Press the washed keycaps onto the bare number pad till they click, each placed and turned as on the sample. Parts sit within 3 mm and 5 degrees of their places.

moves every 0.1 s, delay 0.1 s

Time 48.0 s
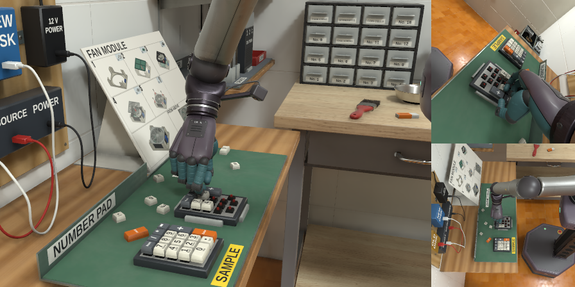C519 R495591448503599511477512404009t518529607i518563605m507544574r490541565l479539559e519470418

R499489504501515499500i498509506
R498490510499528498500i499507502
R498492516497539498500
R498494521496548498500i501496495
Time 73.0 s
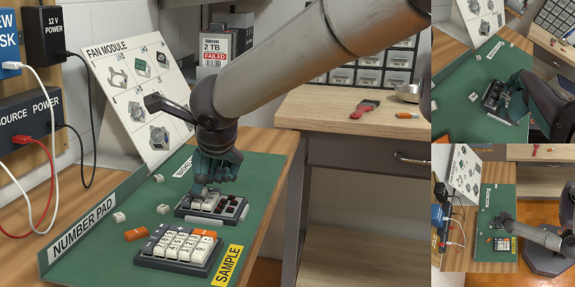C519 R494588438480598506527500596006t518531606i518560608m507543570r490541562l479539557e549493350

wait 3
R501500501
hold
hold
R501500501
hold
hold
R500502501
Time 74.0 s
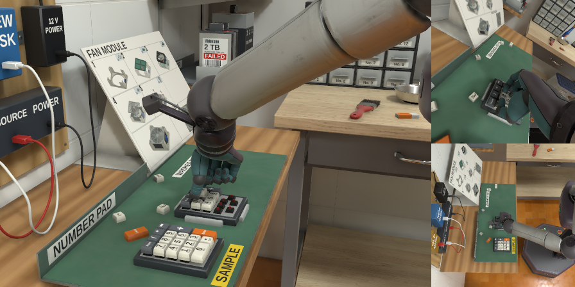C519 R494589438480598506528500596006t518531606i518560608m507543570r490541562l479539557e549494350

R500504501
R500505501
R500505501t499501500
Rt500501500i500499500
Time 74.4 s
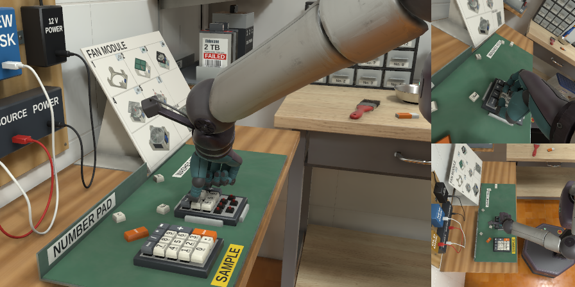C519 R493590438480598506528500596006t518531606i518560608m507543570r490541562l479539557e548495351

Rt500499500i500501500
Rt500496501i499503500
Rt500495501i500504499
Rt500496500i500503500
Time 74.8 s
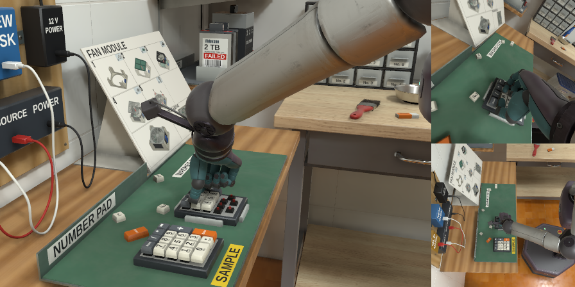C519 R493591439480598506528500596008t517529607i518562608m507543570r490541562l479539557e548495351

Ri500502500
hold
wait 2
R502497501
R502495499498500499500
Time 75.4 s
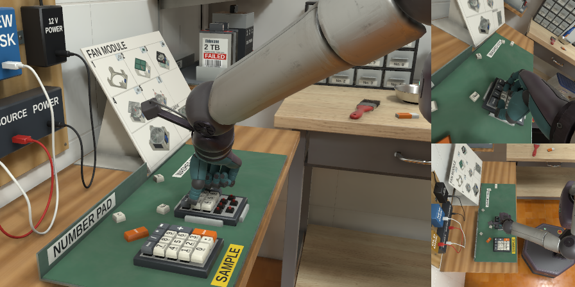C519 R493591439480598506528500596012t518527606i518564608m507543570r490541562l479539557e548495351

R502495491489499491500t500501500i500502500m500500501r500500501
R501497482481499484500t500502500m500500502r500500502l500500502
R500500483481499484500i500501500m500500503
R500504488m500500503r500500502e484487517
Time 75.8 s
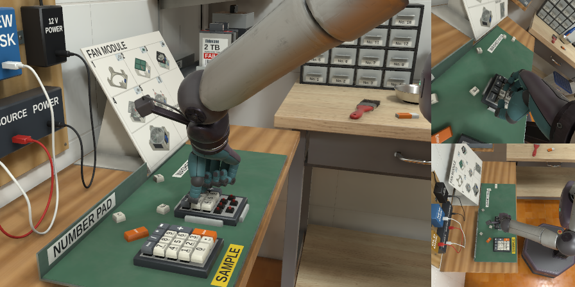C519 R494590436487599498527506596012t518527606i518566608m507543571r490541563l479539557e544489354

R500510493l500500501
R501517494r500499501
R501517495i499502502r500499501
R501515496
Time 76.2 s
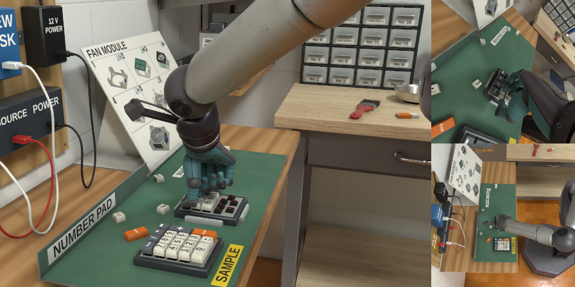C519 R493591433496599488528513595009t518528606i519562604m507543574r490541565l478539559e540486359

Ri498505505
Ri498506506
Ri498506507
Ri498507508
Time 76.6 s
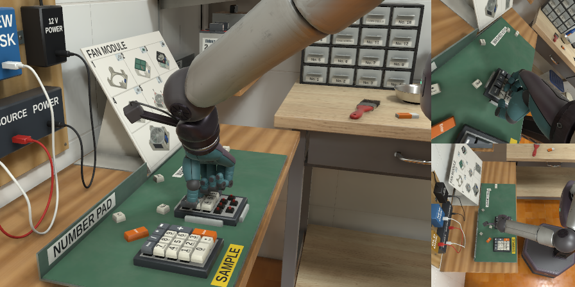C519 R493591432496599489528511595010t518528606i518563604m507543574r490540566l478539559e541488358

R502511497t500498500i497509508
R502502499i497510509
R502493503497500500500i497511509l501500501
R499489510498502502500i497512509
R494489521501504504500
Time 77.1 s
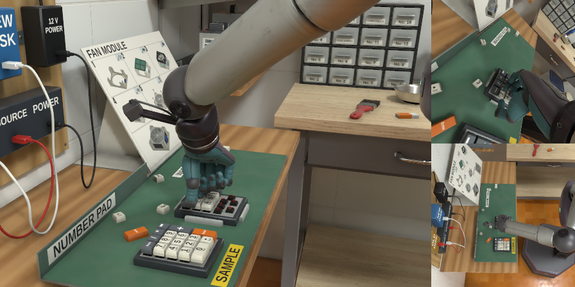C519 R493590432496599489527512595012t518527606i517565608m507543574r490540566l478539559e541486358

R484490537505507507500i498508503
R474492550508510510500i499503500
R468495559510513512500i501495496
R465498563511514512500i502493495e476537526
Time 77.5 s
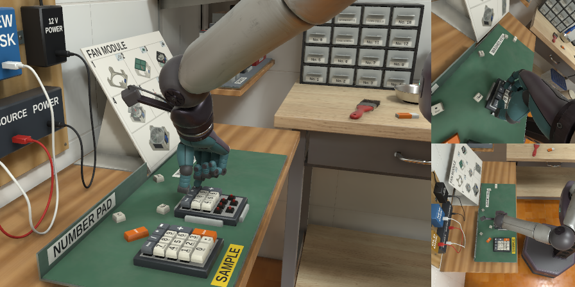C519 R489587441490599493532510594018t518526606i515575614m507543574r490540566l479539560e537487362

R465505564512514512500i502493495
R466511562513513511500
R471519552511510510500
R479525539509507508500
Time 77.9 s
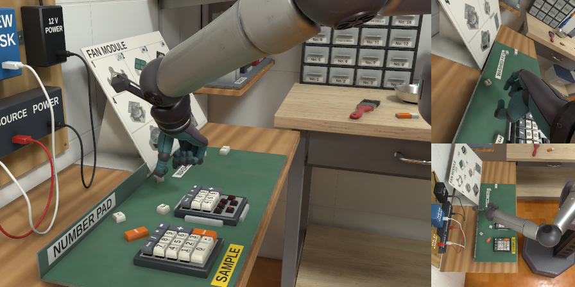C519 R478588459479598505544505590014t518526606i517568608m507543574r490540566l479539560e530499371

R488525524
R495521512
R499513504501501501500
hold
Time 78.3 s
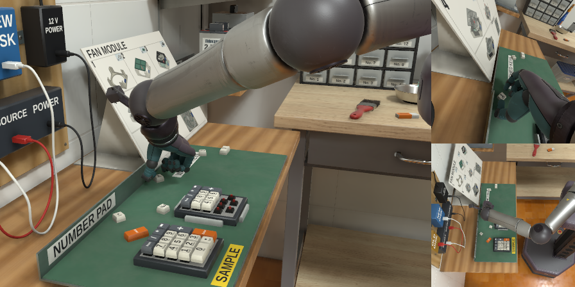C519 R471595472473595516551500586014t518526606i518567608m507543574r490540566l479539560e527511378

hold
hold
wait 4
Rt500502500i500495500
hold
